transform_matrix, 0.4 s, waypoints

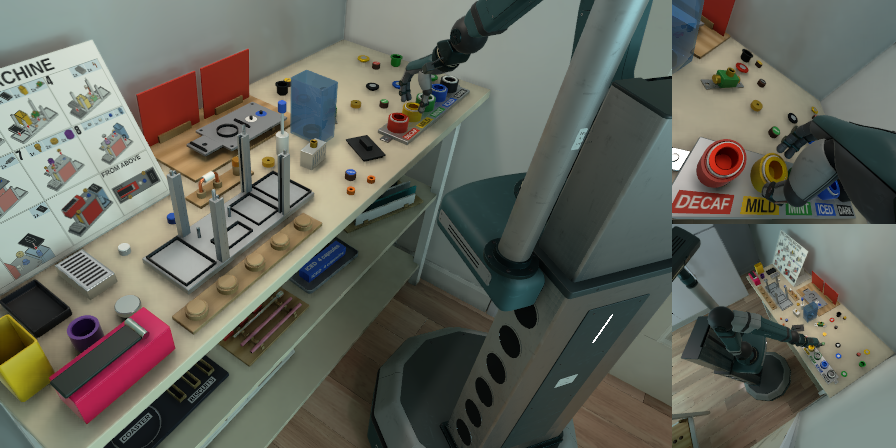R 482 86 893, 0 0 -100, 99 16 0, 47, tips 15 17 124, 24 77 125, 7 80 125. Base. Camera -496 670 1471, 69 -29 -66, -33 -94 7
matrix: -0.163 0.987 0.003 0.482 0.987 0.163 0.002 0.086 0.002 0.003 -1.000 0.893; gripper: 0.047; thumb: 0.015 0.017 0.124; index: 0.024 0.077 0.125; middle: 0.007 0.080 0.125
base: 0.000 0.000 0.000

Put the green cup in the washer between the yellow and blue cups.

matrix: -0.154 0.988 0.003 0.490 0.988 0.154 0.002 0.084 0.001 0.004 -1.000 0.906; gripper: 0.051; thumb: 0.015 0.013 0.124; index: 0.024 0.079 0.125
